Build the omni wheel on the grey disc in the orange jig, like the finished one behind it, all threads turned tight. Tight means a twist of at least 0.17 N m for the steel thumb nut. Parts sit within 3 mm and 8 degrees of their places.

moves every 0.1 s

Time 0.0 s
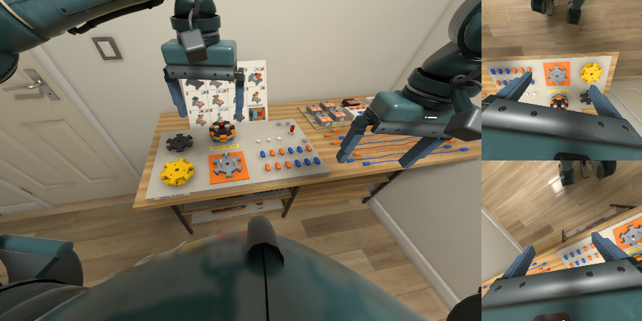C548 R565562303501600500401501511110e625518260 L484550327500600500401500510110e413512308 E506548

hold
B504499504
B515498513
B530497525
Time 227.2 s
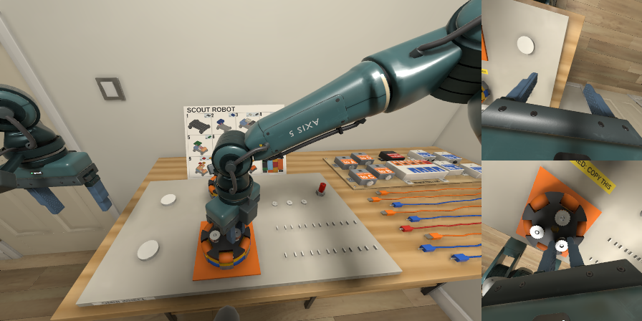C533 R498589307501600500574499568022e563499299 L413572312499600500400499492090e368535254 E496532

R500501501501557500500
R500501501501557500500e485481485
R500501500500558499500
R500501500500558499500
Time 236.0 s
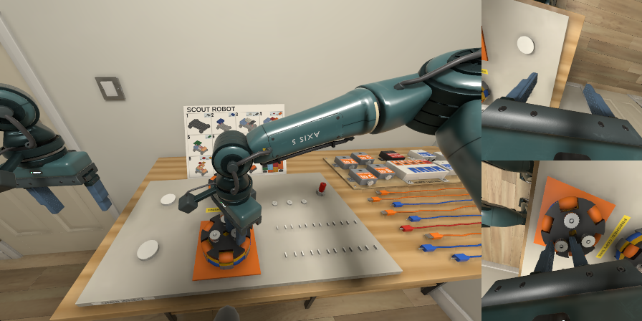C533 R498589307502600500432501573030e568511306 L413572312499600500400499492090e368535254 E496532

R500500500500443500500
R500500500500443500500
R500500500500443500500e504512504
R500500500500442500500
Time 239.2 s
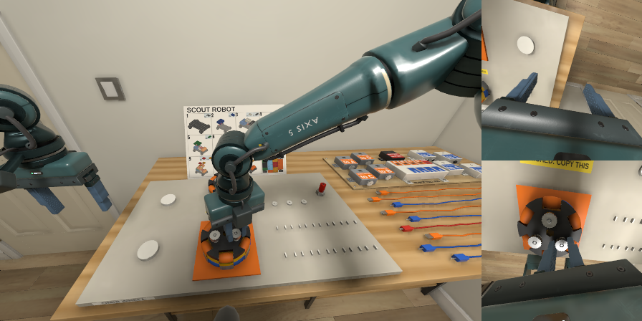C533 R498589307501600500595499531022e561497298 L413572312499600500400499492090e368535254 E496532

R500501501501557500500
R500501501500558499500
R500501501500557499500e482482483
R500501501501552499500
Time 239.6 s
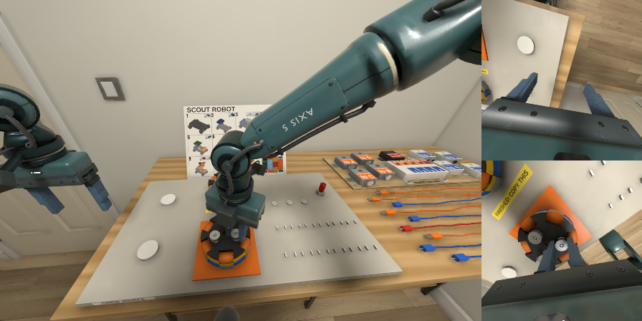C533 R498589307501600500586499449022e555489291 L413572312499600500400499492090e368535254 E496532

R501501501501546499500
R501501501500533500500
R501501501500520500500
R501501501500509499500
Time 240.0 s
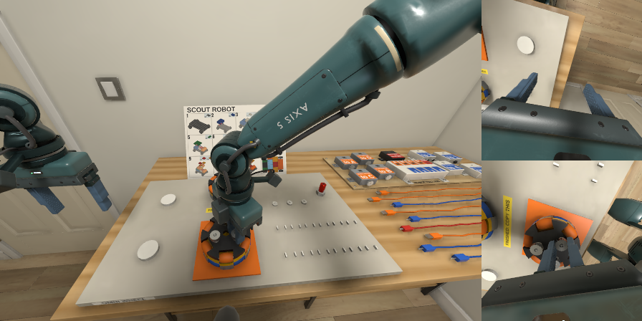C533 R498588307501600500556500417022e550485286 L413572312499600500400499492090e368535254 E496532

hold
hold
R501501501500486500510
R501501501500472500508
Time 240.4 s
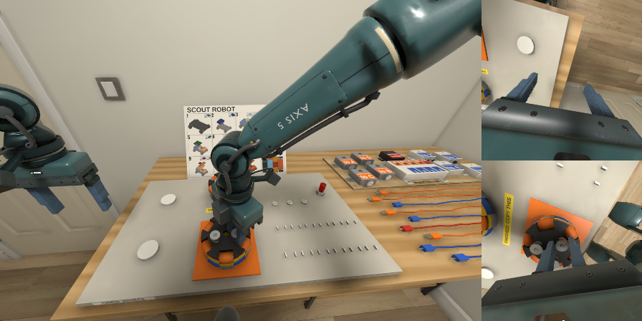C533 R498589307501600500566500425030e551485286 L413572312499600500400499492090e369535254 E496532

R500500500500458499500
R499499500500447499500
R499500500500443500500
R500500501500443501500
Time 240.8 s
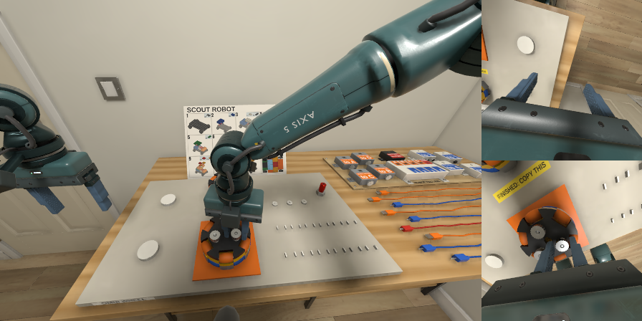C533 R498589307501600500598499482030e557492293 L413572312499600500400499492090e368535254 E496532

R500500500500443500500
R500500500500443500500e511516513
R500500500500442500500
R500500500500442500500
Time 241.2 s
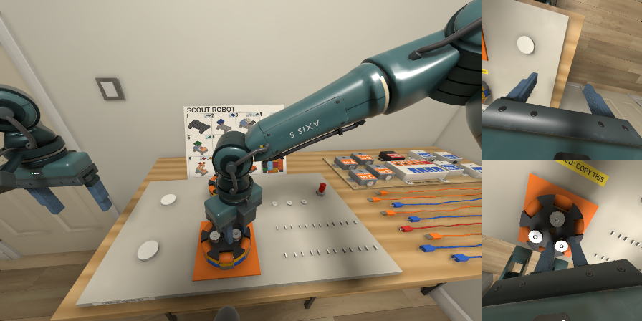C533 R498589307501600500570499572030e563499299 L413572312499600500400499492090e368535254 E496532

R499500500500443500500
R499500500500443500500e506515508
R500500500500442500500
R500500500500442500500
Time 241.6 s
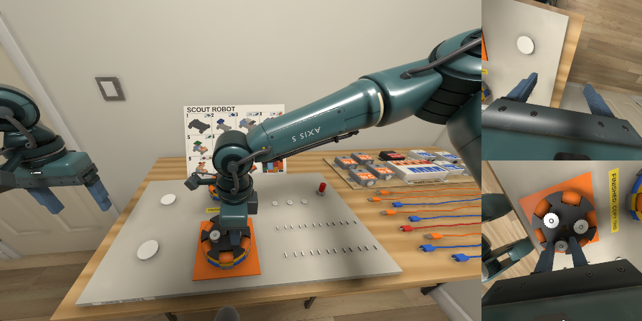C533 R498589307501600501490499600030e567506304 L413572312499600500400499492090e368535254 E496532

R500501499500443500500e505514507
R500500499500443500500
R500500500500443499500
R500500500500443500500e503513505
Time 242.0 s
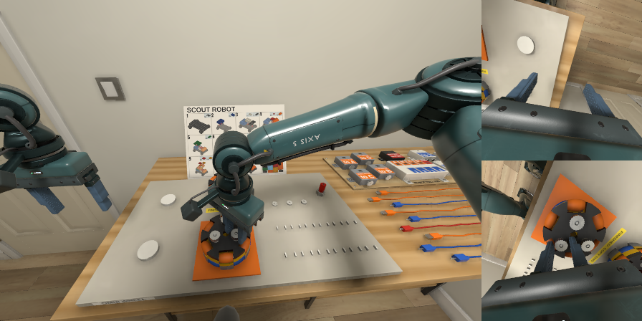C533 R498589307501600501418501557030e569513307 L413572312499600500400499492090e368535254 E496532

R500500500499442500500
R500500499500442500500
R500500500500443500500e502511504
R500500500500443500500
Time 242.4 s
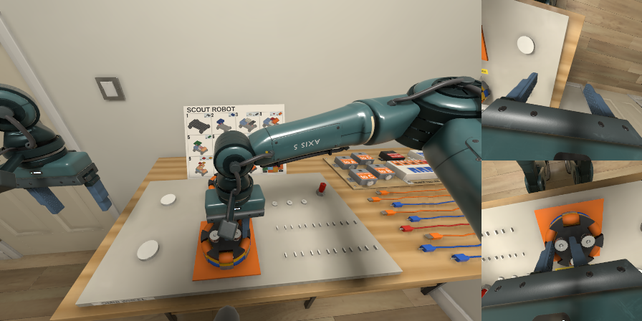C533 R498589307501600500403501475030e570519309 L413572312499600500400499492090e368535254 E496532

R500500500500442500500
R500500500500443500500e501510503
R501500500500447500500
R501500500500455500500
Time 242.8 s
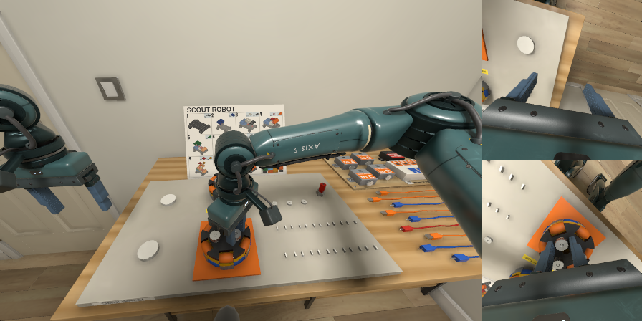C533 R498589307501600500452501412030e571523310 L413572312499600500400499492090e368535254 E496532

R500500500500468500500
R500501500500482500470e499500500
R500500500500503500500
R500500500500522500500
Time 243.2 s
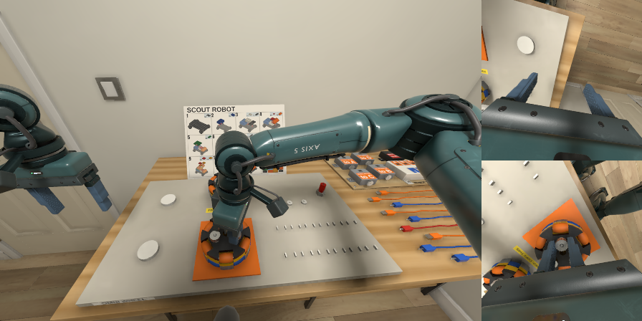C533 R498589307501600500464500407023e571524310 L413572312499600500400499492090e368535254 E496532

R500500501500539500500
R499500500500550500500e497490497
R499500500500555499500
R499500500500556499500
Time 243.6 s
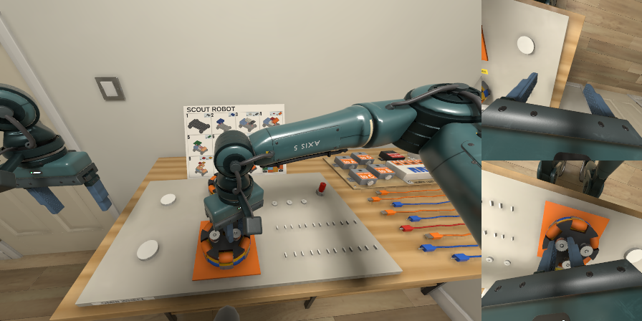C533 R498589307501600500410501456022e571520309 L413572312499600500400499492090e368535254 E496532

R499500501501556500500
R499500501501555500500e497487496
R499500501500555500500
R499500501500556500500
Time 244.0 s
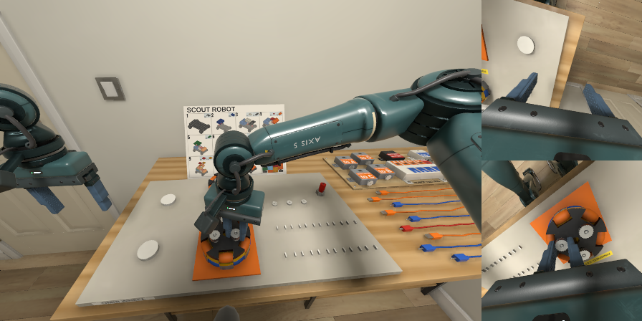C533 R498589307501600500404501527022e570516308 L413572312499600500400499492090e368535254 E496532

R499500501500556500500e495484494
R499500501500556500500
R499500501501556500500
R499500501501555500500
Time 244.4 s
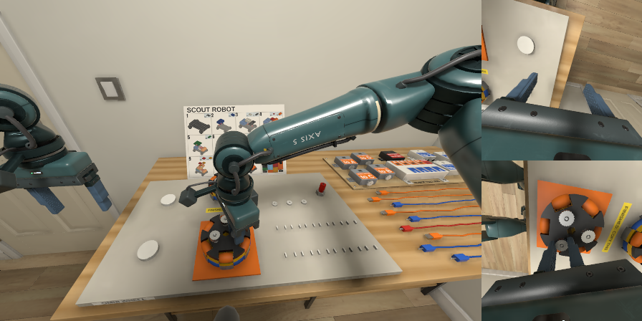C533 R498589307501600500456500590022e568510305 L413572312499600500400499492090e368535254 E496532

R499500501500555500500
R499500501500556500500e493484492
R499500501500556500500
R499500501500555500500
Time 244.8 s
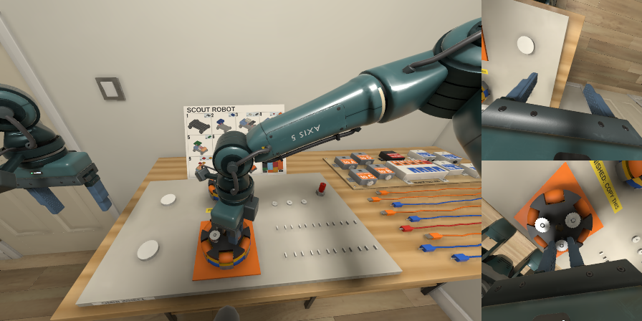C533 R498589307501600500537500593022e565504302 L413572312499600500400499492090e368535254 E496532

R499500501500555500500
R499500501500556500500e489482488
R500500501501556500500
R500500501501556499500
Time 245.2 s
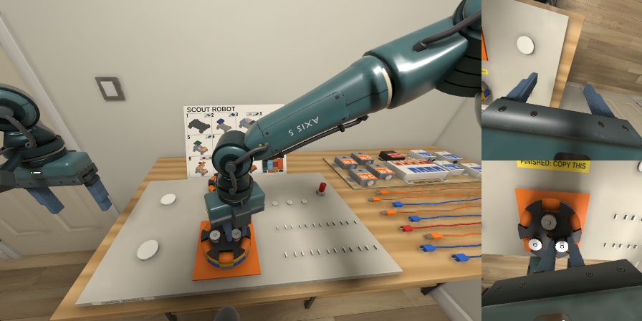C533 R498589307501600500596499526023e562497298 L413572312499600500400499492090e369535254 E496532

R500500500500556499500
R500500500500555500500
R500500500500547500500
R499500499500537500500
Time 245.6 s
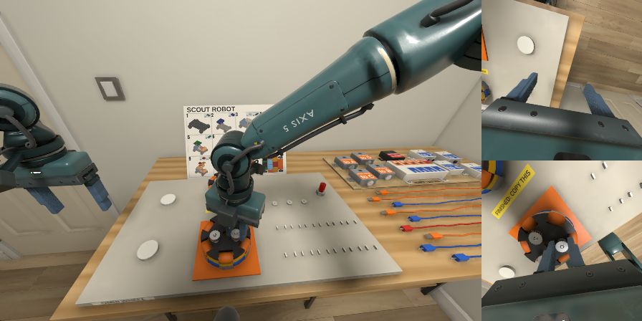C533 R498589307502600500589499454023e556490292 L413572312499600500400499492090e368535254 E496532

R499500500500529500500
R499500500500523500500
R499500500500520500500
R499500501500519500500
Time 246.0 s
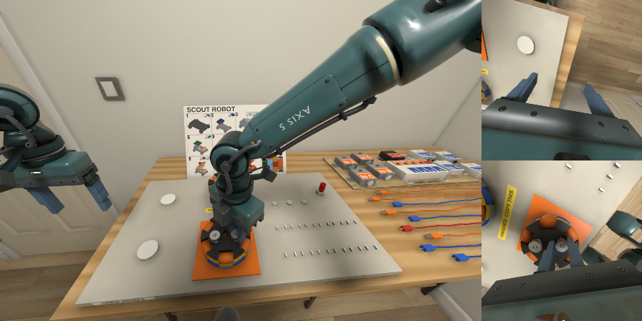C533 R498589307502600500571499430022e553487289 L413572312499600500400499492090e368535254 E496532

R499500500500517500500
R499500500500514501500
R499500501501508501500
hold
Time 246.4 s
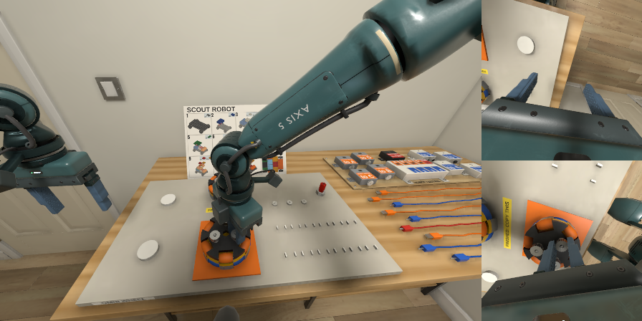C533 R498589307501600500556499417022e551486287 L413572312499600500400499492090e368535254 E496532

hold
R499500501500500500513
hold
hold
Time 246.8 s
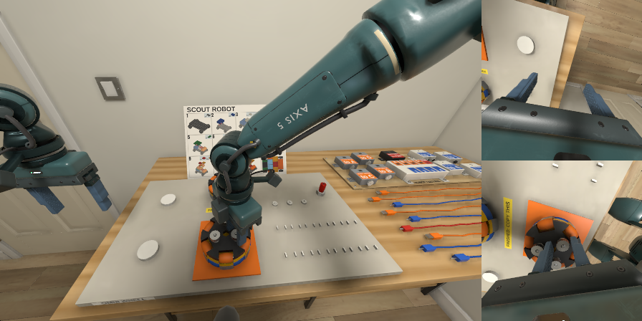C533 R498589307501600500556499417035e551486287 L413572312499600500400499492090e369535254 E496532

hold
R500499500500498500500
R500494500500489500500
R500489501500477500500
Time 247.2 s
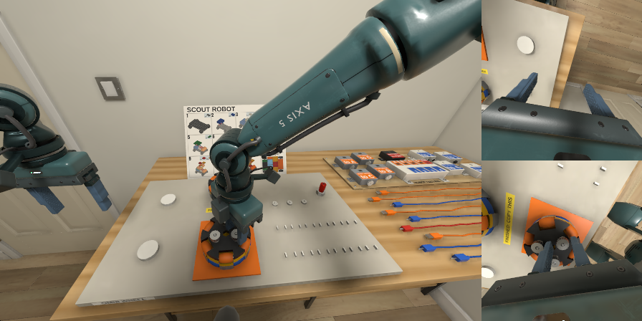C533 R498587307501600500565499424035e552486287 L413572312499600500400499492090e369535254 E496532

R496487507500465500500
R490489515500458500500e507514515
R486496521500458500500
R484502522500461500500
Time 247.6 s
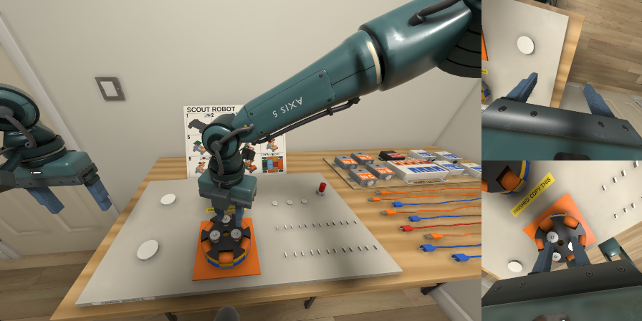C533 R494584314501600500597499474035e556492294 L413572312499600500400499492090e369535254 E496532

R489509516500463500500
R495513507500464500500
R499511502500473500500
R500507500500484500465
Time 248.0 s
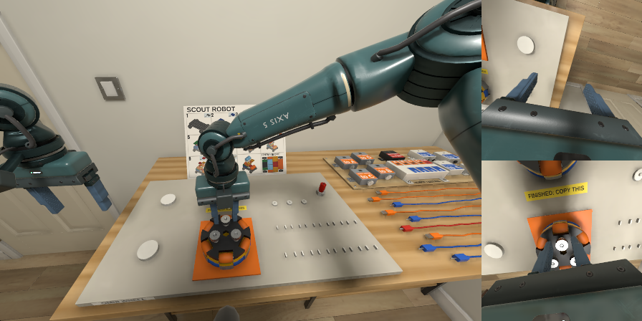C533 R491588318502600500598498520035e555500300 L413572312499600500400499492090e368535254 E496532

R500504500500492500500
hold
hold
hold
hold
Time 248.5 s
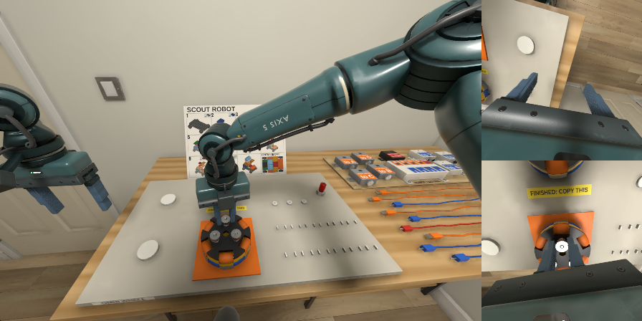C533 R491589317502600500597498524022e555501301 L413572312499600500400499492090e368535254 E496532

R500500500500502500500
R500500500500512500500
R500500500501525500500
R500500500501539500500
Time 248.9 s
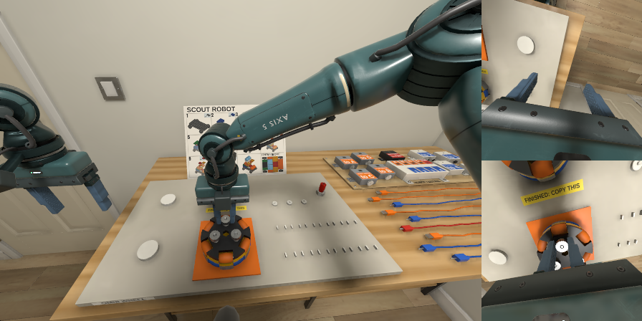C533 R491589318501600500600499499023e554500300 L413572312499600500400499492090e368535254 E496532

R500500500500549500500e487484487
R500500500500554500500
R499500500500555500500
R499500500500555500500
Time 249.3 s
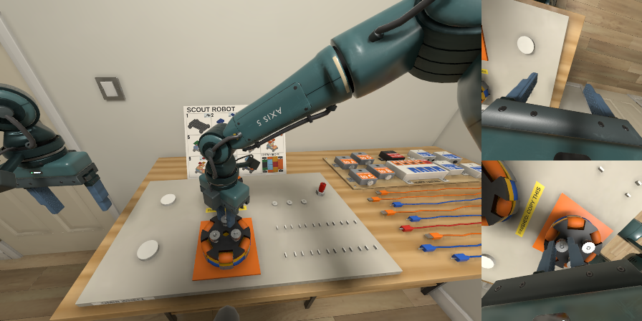C533 R492589317501600500569499428023e549493294 L413572312499600500400499492090e368535254 E496532

R499500500500554500500
R499500501500549500500
R499500501500542500500
R499500501501530500500
